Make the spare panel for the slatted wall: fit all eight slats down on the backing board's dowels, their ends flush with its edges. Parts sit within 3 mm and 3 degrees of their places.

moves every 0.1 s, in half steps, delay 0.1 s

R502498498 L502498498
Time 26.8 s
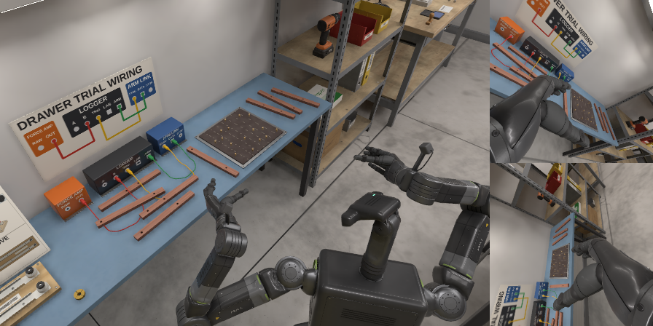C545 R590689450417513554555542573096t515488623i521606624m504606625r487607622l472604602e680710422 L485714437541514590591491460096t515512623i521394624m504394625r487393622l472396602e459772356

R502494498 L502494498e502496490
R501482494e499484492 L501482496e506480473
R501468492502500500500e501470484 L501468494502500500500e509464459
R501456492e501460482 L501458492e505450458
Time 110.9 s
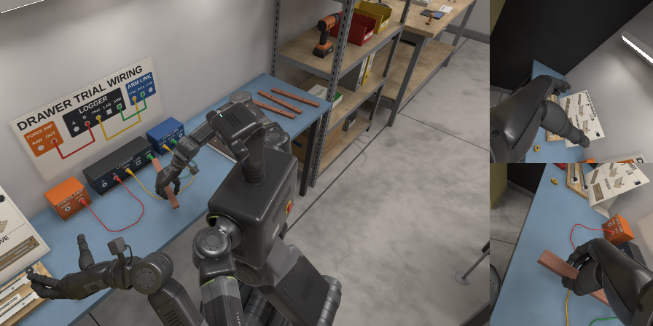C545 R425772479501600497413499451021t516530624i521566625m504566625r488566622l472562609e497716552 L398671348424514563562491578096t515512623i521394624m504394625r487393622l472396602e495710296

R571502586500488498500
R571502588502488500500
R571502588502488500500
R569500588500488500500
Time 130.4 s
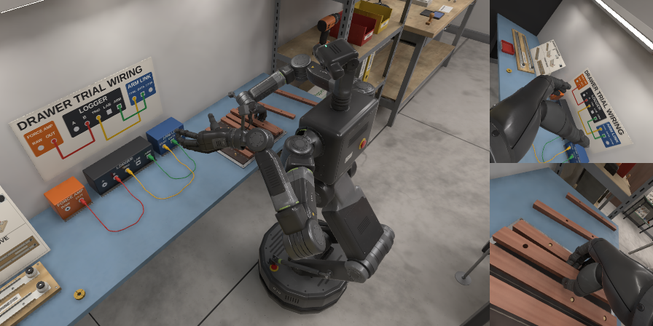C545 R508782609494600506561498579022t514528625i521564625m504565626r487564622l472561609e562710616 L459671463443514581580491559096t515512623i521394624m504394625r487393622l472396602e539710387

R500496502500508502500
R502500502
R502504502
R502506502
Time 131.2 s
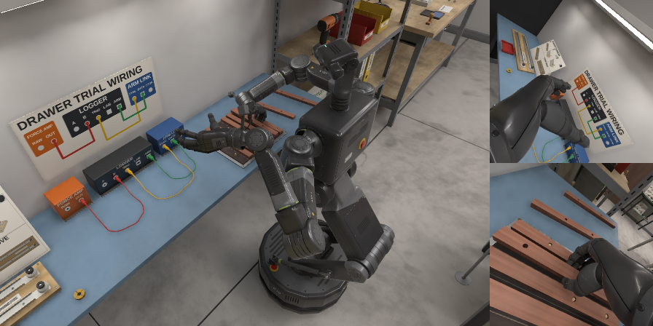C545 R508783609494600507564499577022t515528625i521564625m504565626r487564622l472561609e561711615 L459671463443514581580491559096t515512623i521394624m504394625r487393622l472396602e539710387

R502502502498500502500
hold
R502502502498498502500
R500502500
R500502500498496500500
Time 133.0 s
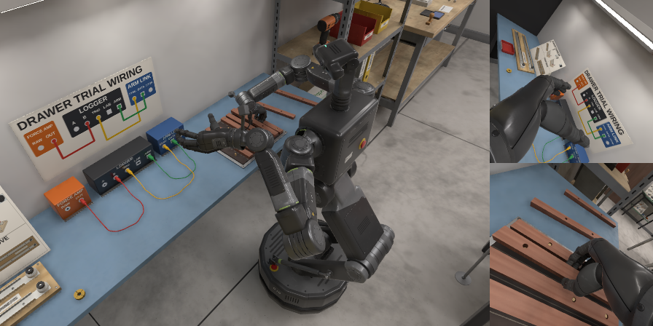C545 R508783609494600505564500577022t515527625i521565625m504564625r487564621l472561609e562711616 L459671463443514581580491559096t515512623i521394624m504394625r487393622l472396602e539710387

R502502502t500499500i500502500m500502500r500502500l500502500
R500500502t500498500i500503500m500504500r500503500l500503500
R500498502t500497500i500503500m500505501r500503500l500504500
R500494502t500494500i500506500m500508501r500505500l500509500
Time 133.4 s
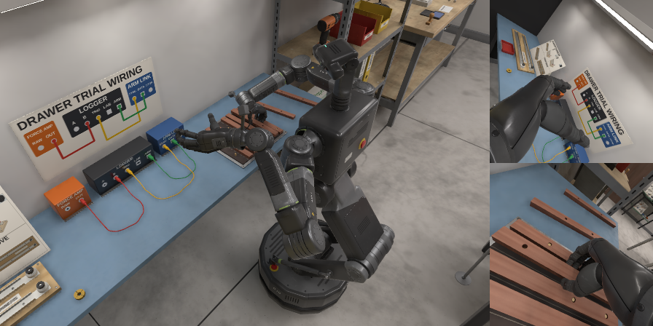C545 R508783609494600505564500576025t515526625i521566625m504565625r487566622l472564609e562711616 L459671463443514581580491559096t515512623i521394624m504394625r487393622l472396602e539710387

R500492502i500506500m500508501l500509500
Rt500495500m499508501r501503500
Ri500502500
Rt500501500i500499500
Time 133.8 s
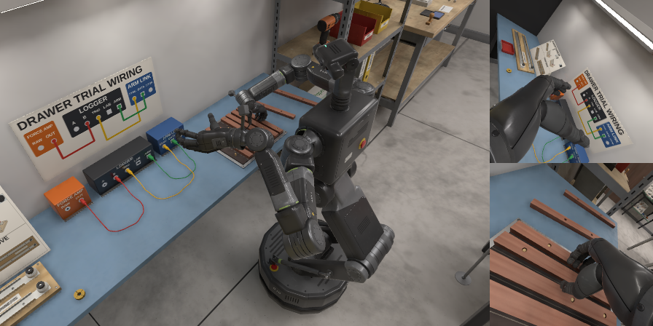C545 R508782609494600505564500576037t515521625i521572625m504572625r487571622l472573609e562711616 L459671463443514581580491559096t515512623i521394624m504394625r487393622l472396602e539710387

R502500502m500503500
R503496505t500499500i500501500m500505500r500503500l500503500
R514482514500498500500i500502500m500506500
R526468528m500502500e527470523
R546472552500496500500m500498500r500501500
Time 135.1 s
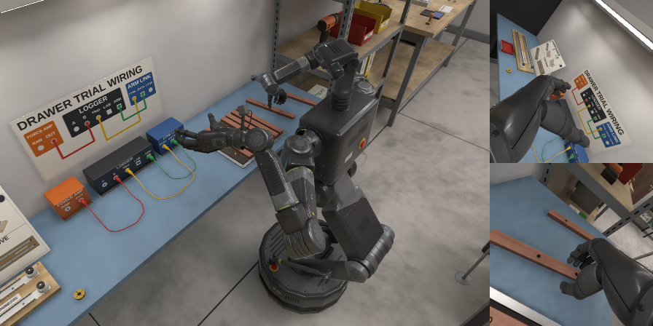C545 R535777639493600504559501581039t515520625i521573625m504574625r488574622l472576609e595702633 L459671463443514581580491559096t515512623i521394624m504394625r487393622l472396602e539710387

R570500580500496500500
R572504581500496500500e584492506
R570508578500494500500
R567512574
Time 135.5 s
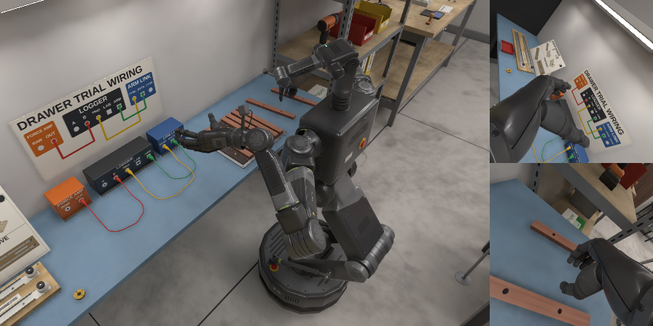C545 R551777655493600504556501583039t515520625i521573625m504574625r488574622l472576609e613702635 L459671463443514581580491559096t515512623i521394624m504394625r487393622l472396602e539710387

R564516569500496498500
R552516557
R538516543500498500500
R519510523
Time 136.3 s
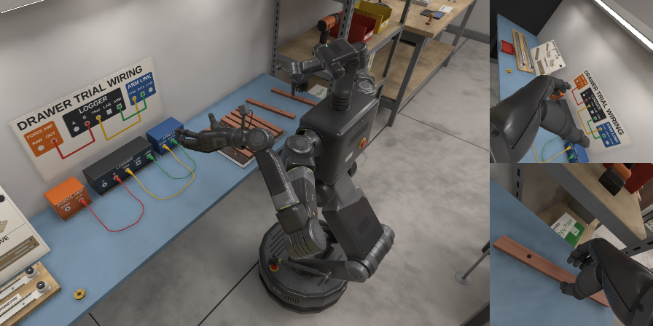C545 R567781672494600503553501585039t515520625i521573625m504574625r488574622l472576609e628704634 L459671463442514581580491559096t515512623i521394624m504394625r487393622l472396602e539710387

hold
R498510502
R496526499500500498500e488502502
R496536497e481508503
R496532499e488508502
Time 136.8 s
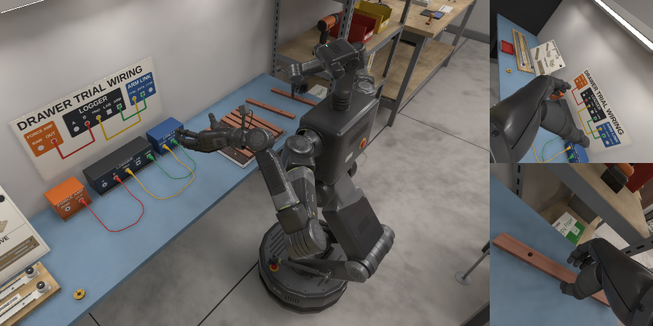C545 R567785672494600503553500585039t515520625i521573625m504574625r488574622l472576609e627704634 L459671463443514581580491559096t515512623i521394624m504394625r487393622l472396602e539710387

R500524502
R500510502
hold
hold
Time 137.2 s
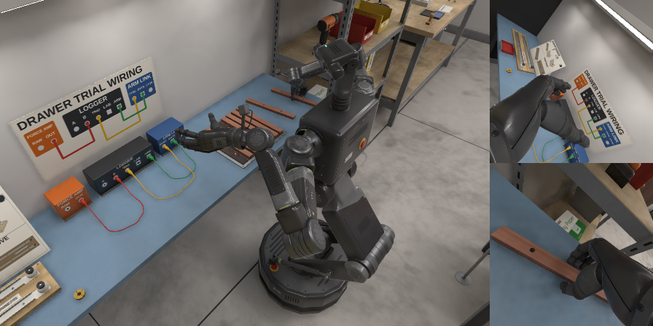C545 R567789672494600504553500585039t515520625i521573625m504574625r488574622l472576609e625706634 L459671463443514581580491559096t515512623i521394624m504394625r487393622l472396602e539710387

Rt500506500i500495500m500495500r500495500l500495500
hold
Ri500495500m500495500r500495500
Rt500505500i500495500m500495500r500495500l501495500
Rt500505500i500495500m500495500r500495500l501495500
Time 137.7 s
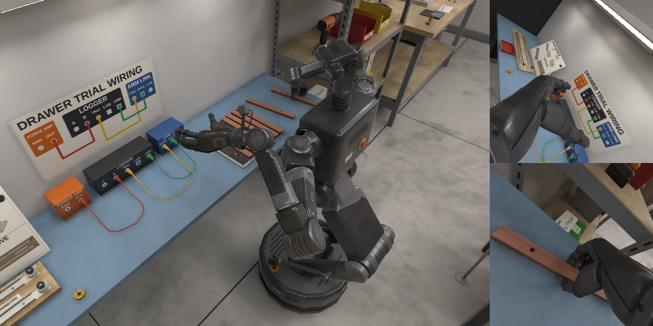C545 R567789672494600504553500585029t515525625i521569625m504569625r488569622l472571609e625706634 L459671463443514581580491559096t515512623i521394624m504394625r487393622l472396602e539710387

Rt500505500i500495500m500495500r500495500l500495500
Rt500504499i500498500m500499500r500494500l500495500
Rt501513496i500495498m500498498r500498499l500496500
Rt502521493i499491497m501496498r500497499
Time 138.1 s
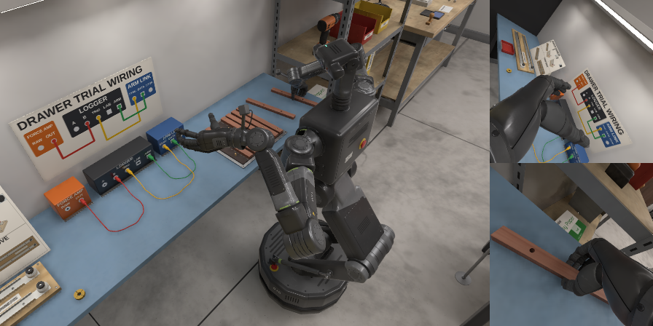C545 R567789672494600504553500585024t515526625i521565626m504565626r487565622l472565609e625706634 L459671463443514581580491559096t515512623i521394624m504394625r487393622l472396602e539710387

Rt502523492i499489496m501495498r500496499
R498490502t501521493i499487496m500494498r500497499l500499500
R498476502m500494498
R498462502r501496499
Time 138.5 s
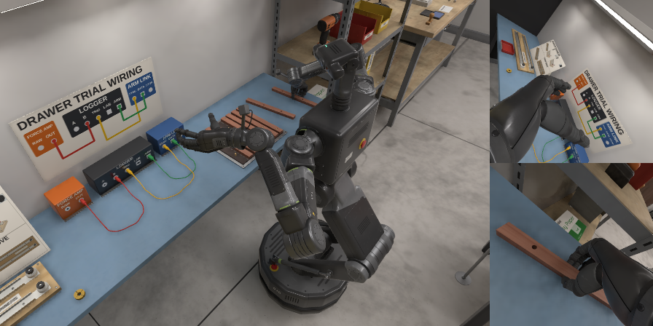C545 R567788672494600504553500585022t516529624i520566625m504566625r487564622l473563609e625705634 L459671463443514581580491559096t515512623i521394624m504394625r487393622l472396602e539710387

R498456500t500520493r501497499
R500464500
R500482502
hold
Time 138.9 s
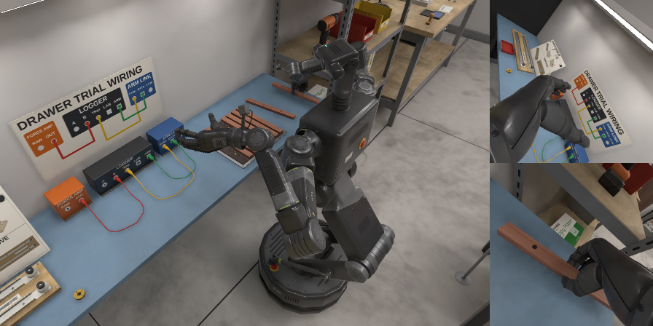C545 R567780672494600504553500585022t516529624i520566625m504565625r488564622l473562609e628703634 L459671463443514581580491559096t515512623i521394624m504394625r487393622l472396602e539710387

hold
hold
Rt499520493i500487496
R496500499
hold
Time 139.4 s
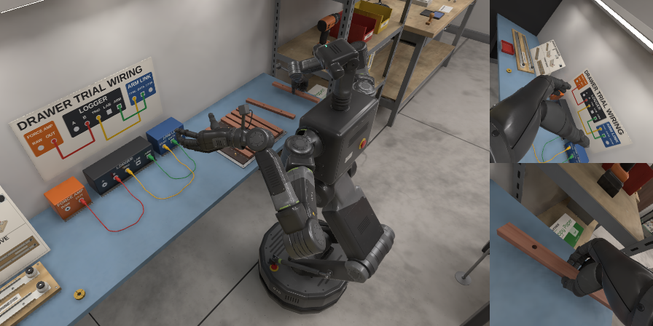C545 R567780672494600504553500585022t516529624i521566625m504565625r488564622l473562609e628703634 L459671463443514581580491559096t515512623i521394624m504394625r487393622l472396602e539710387

hold
hold
R487482490500486500500
R477468478502472500500
R469460467502464500500e515480496
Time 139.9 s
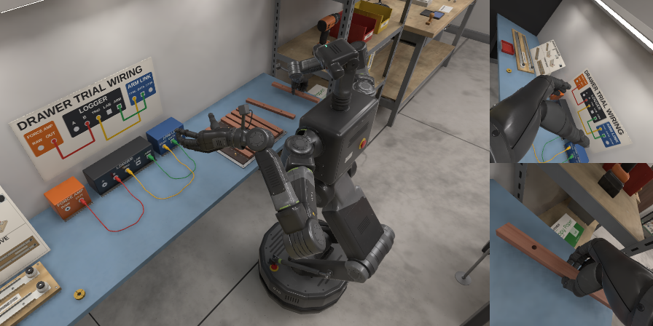C545 R566779671494600503550500586022t516529624i521566625m504565625r488564622l473562609e628703634 L459671463443514581580491559096t515512623i521394624m504394625r487393622l472396602e539710387

R466466462500462500500
R458474457498462500500t498520493
R457484455500460498500
R453492454500460500500
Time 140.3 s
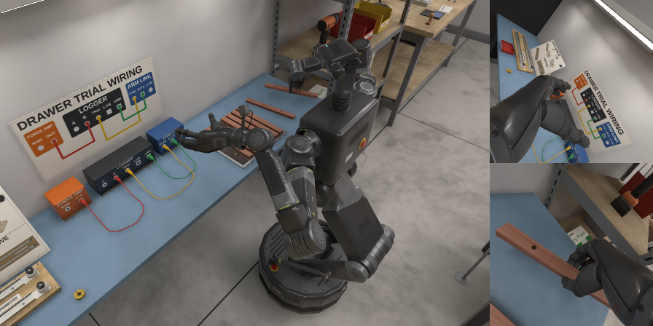C545 R559772663493600502525500597022t516529624i521566625m504565625r488564622l473562609e630700633 L459671463443514581580491559096t515512623i521394624m504394625r487393622l472396602e539710387

R453496452500460500500
R455500450500460500500e486492502
R457502453500462500500
R455502454500462500500
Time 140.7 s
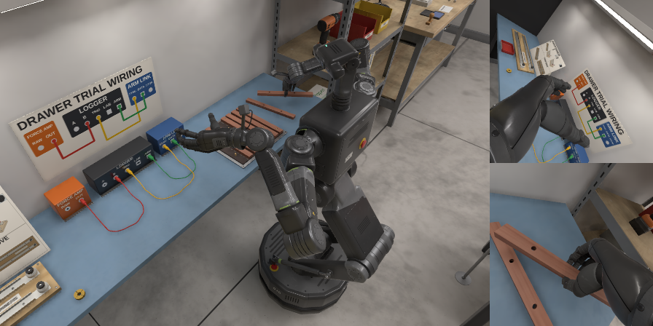C545 R549771653494600501496499600022t515529624i521566625m504565625r488565622l473562609e628699634 L459671463443514581580491559096t515512623i521394624m504394625r487393622l472396602e539710387

R455502452498460500500
R455502452498460500500
R455500452500460502500
R455500454500460502500e478496500
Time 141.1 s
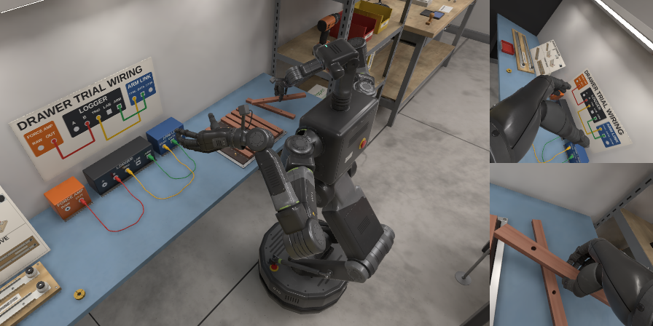C545 R540771642494600499468499595022t515529624i521566625m504565625r488565622l473562609e625699634 L459671463443514581580491559096t515512623i521394624m504394625r487393622l472396602e539710387

R455502454500460500500e477490502
R455502454500460500500
R455502452500462500500
R455498452500462502500
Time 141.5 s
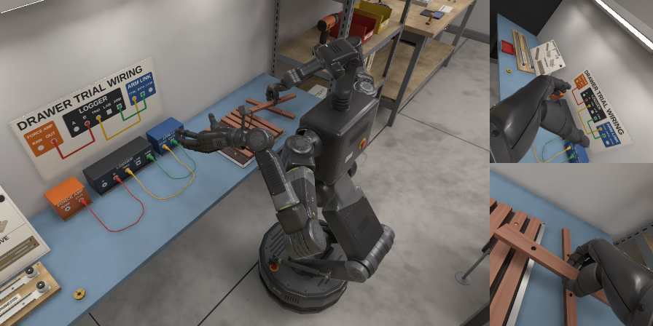C545 R531772632494600497442499581022t515529624i521566625m504565625r488565622l473562609e620698634 L459671463443514581580491559096t515512623i521394624m504394625r487393622l472396602e539710387

R455502452500460500500
R455502452500460500500e464492498
R455500452500460500500e462490498
R455500454498462502500e460492496
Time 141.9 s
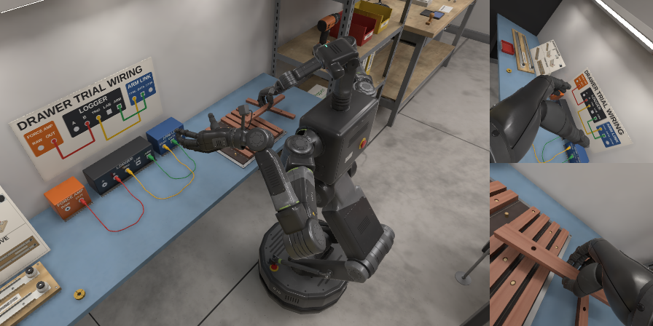C545 R521772622495600496421499562022t515529624i521566625m504565625r488565622l473562609e613697634 L459671463443514581580491559096t515512623i521394624m504394625r487393622l472396602e539710387

R457504455498462500500
R455498454500460502500
R457504453500460500500
R455500454500462500500
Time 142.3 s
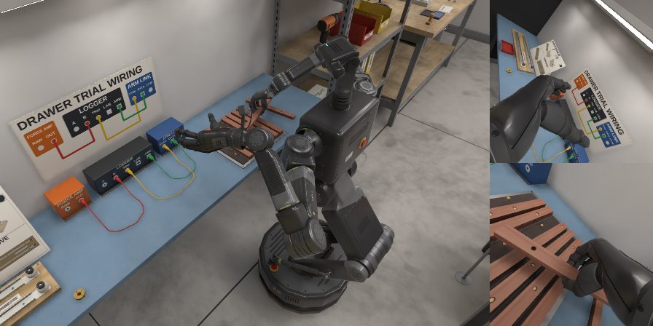C545 R512772611497600495407499536022t515529624i521566625m504565625r488565622l473562609e604695634 L459671463443514581580491559096t515512623i521394624m504394625r487393622l472396602e540709387

R455500454500462502500e447488487
R455500452500460502500t500520494e450480486
R457500453500460500500
R455498454500460500500
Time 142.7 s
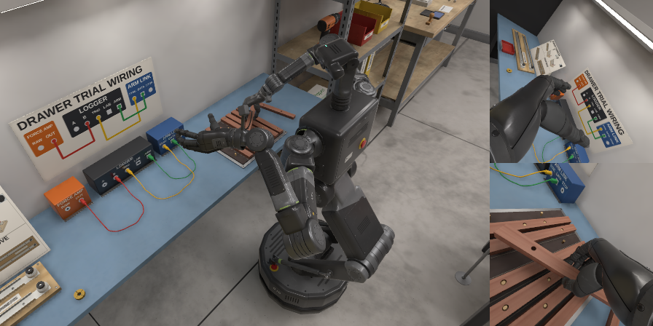C545 R502773601498600494400498508022t515529624i521566625m504565625r488565622l473562609e593693631 L459671463442514581580491559096t515512623i521394624m504394625r487393622l472396602e539710387

R457502455498462502500
R457502455498462502500
R457500453500460502500
R457500453500460500500
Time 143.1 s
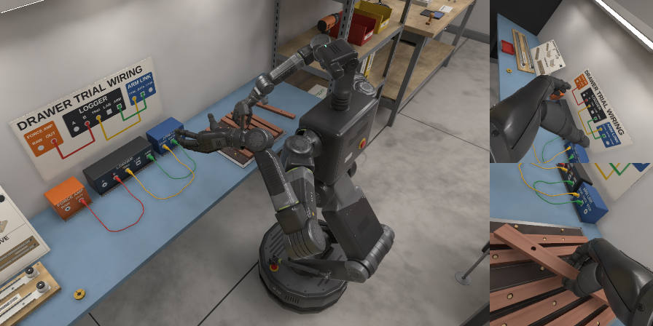C545 R493773591500600493402498480022t515529624i521565625m504565625r488565622l473562609e582693627 L459671463443514581580491559096t515512623i521394624m504394625r487393622l472396602e539710387

R457502453500460500500
R455504452500460500500
R457506455500460502500
R457510455500460502500
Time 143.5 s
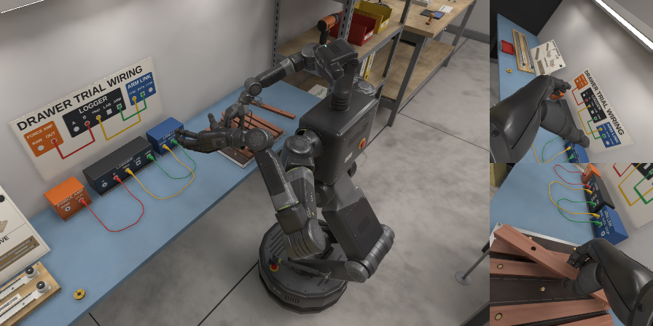C545 R483774580502600494412499453022t515529624i521565625m504565625r488565622l473562609e572702623 L459671463442514581580491559096t515512623i521394624m504394625r487393622l472396602e539710387

R459516455500460502500e444546457
R462520457500462502500e443540450
R464522460500466502500
R469520467500476502500
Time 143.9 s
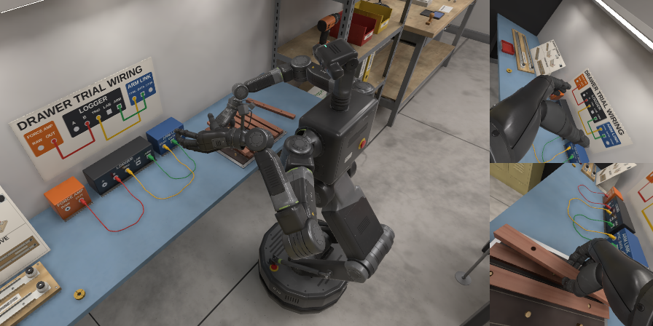C545 R475777571503600494429498430022t515529624i521565625m504565625r488565622l473562609e561712614 L459671463442514581580491559096t515512623i521394624m504394625r487393622l472396602e539710387

R478518476500488500500
R489510490
hold
R502498502
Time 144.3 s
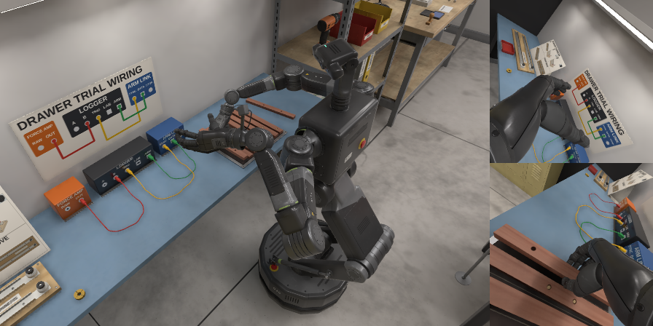C545 R469781565504600494438498422022t515529624i521565625m504565625r488565622l473562609e554718607 L459671463442514581580491559096t515512623i521394624m504394625r487393622l472396602e539710387

hold
R500498502
hold
R500500502500498500500
R502500502502498498500
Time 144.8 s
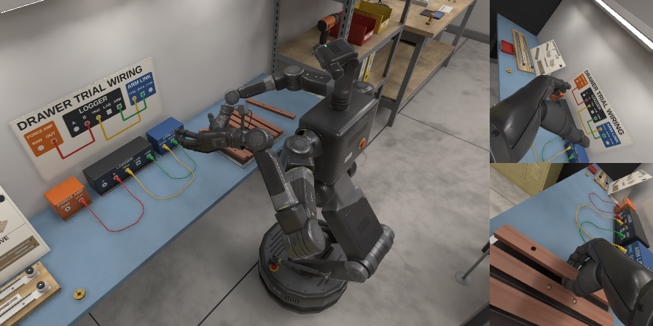C545 R469781565504600494437498422022t515529624i521565625m504565625r488565622l473562609e554718607 L459671463443514581580491559096t515512623i521394624m504394625r487393622l472396602e539710387

R502502502
R502506500
R502508500
R500508502
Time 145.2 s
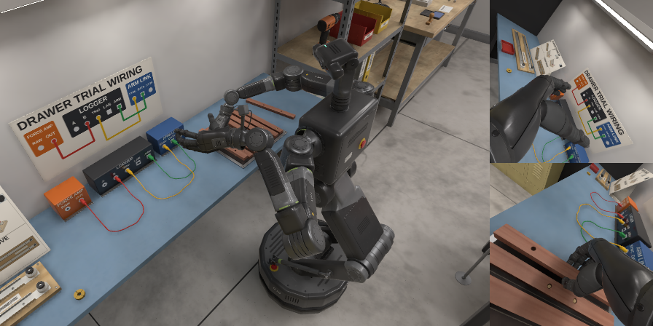C545 R469782565504600495438499422022t515529624i521565625m504565625r488565622l473562609e553718606 L459671463443514581580491559096t515512623i521394624m504394625r487393622l472396602e539710387

R500506502
hold
hold
Rt500515496i500491498m500496499
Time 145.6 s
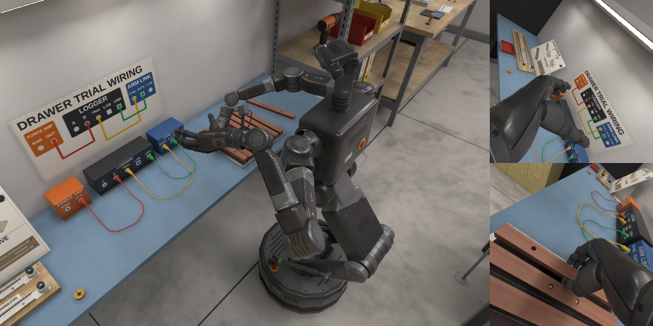C545 R469783565504600495438499422022t515529624i521565625m504565625r488565622l473562609e553719606 L459671463443514581580491559096t515512623i521394624m504394625r487393622l472396602e539710387

R502498502t500505499i500497500m500499500r500499500
R502496502t500499500i500501500m500501500r500501500l500501500
R502494502t500499500m500501500r500502500l500502500
R502494502t500498500i500502500m500502500r500502500l500503500
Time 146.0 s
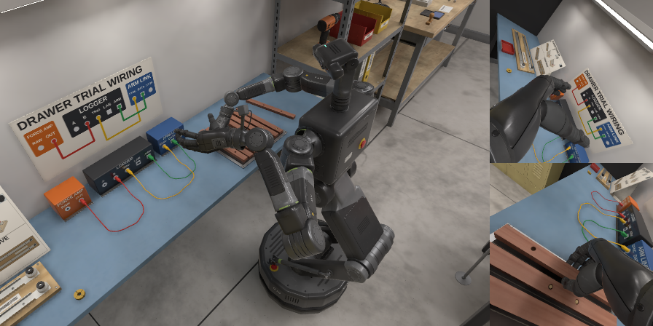C545 R469783565504600495438499422024t515528624i521566626m504566625r488565622l473562609e553719606 L459671463443514581580491559096t515512623i521394624m504394625r487393622l472396602e539710387

R502492502t500497500i500502500m500502500r500502500l500503500
R500490502t500496500i500504500m500504500r500503500l500504500
R500490502t500496500i500502500m500502500r500503500
Rr500503500l500508500
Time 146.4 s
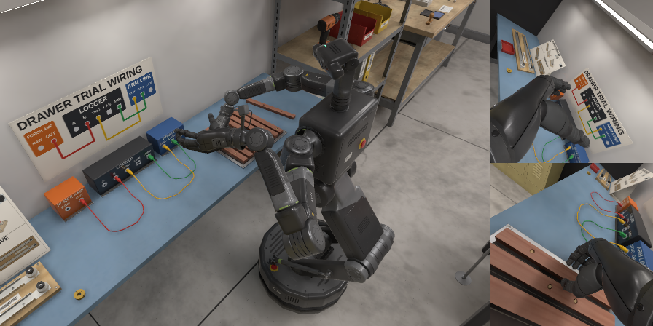C545 R470782565504600495438499422029t515525624i521569626m504569625r488568622l473566609e553718606 L459671463443514581580491559096t515512623i521394624m504394625r487393622l472396602e539710387

Rt500499500l500506500
Rm500501500
hold
hold
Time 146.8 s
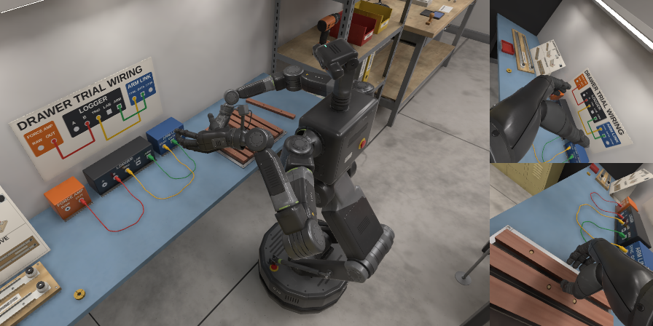C545 R469781565504600495438499422033t515523624i521570626m504571625r488571622l472573609e553718606 L459671463443514581580491559096t515512623i521394624m504394625r487393622l472396602e539710387

hold
R502498502
R504498501
hold
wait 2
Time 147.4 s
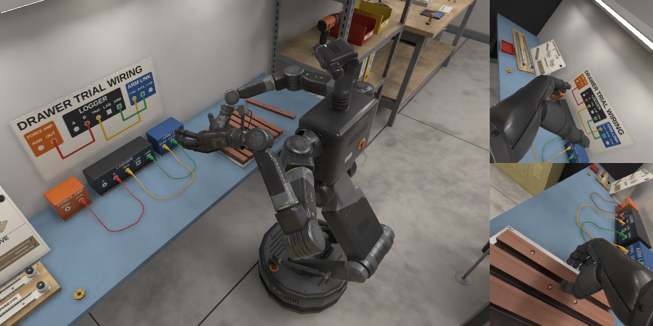C545 R470781565504600495438499421033t515523624i521570626m504571625r488571622l472573609e554718607 L459671463443514581580491559096t515512623i521394624m504394625r487393622l472396602e539710387

R511482518t500497500i500503500m500503500r500503500l500503500
R526468539500498500500e523476532
R544472564e543478547
R558488580500496500500e556490554
R565496587e562498553
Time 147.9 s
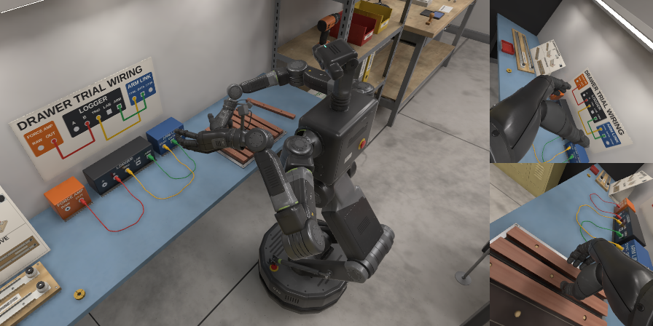C545 R475777572504600496439499421038t515520624i521573626m504574626r487574622l472576609e559714613 L459671463443514581580491559096t515512623i521394624m504394625r487393622l472396602e539710387

R567500590498496498500e563502547
R563498587498496498500e562500540
R565502587500496498500e561502536
R565500587500496498500e562502532
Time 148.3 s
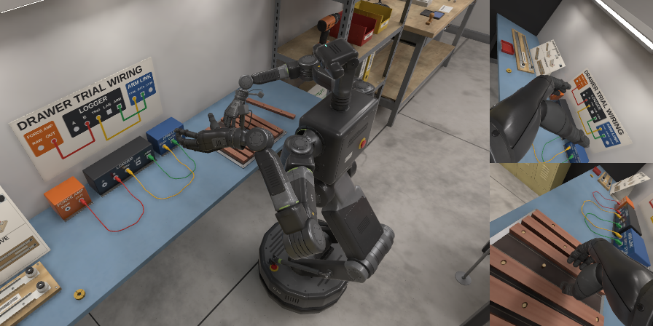C545 R488776590505600495441499419039t515520624i521573626m504574626r487574622l472576609e573714623 L459671463443514581580491559096t515512623i521394624m504394625r487393622l472396602e539710387

R565498587e560500528
R565500587500496500500e555500525
R565500589500496500500e553500521
R563500589500496498500e548500516
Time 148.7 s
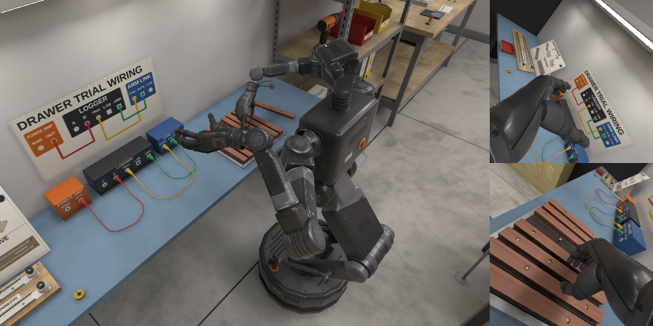C545 R502776608505600496443499418039t515520624i521573626m504574626r487574622l472576609e586714629 L459671463443514581580491559096t515512623i521394624m504394625r487393622l472396602e539710387

R563500589e544500513
R565504589500496498500e541502511
R563506587e535502508
R561510585500496500500e530504505
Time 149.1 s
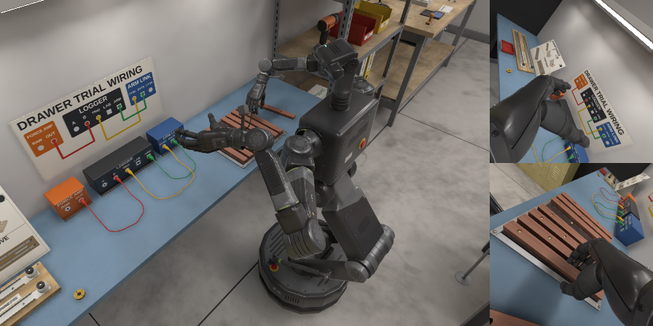C545 R516777627505600496445500416039t515520624i521573626m504574626r487574622l472576609e596715632 L459671463443514581580491559096t515512623i521394624m504394625r487393622l472396602e539710387

R558516580e520506503
R548520565500498498500
R536516550500498498500
R518508527
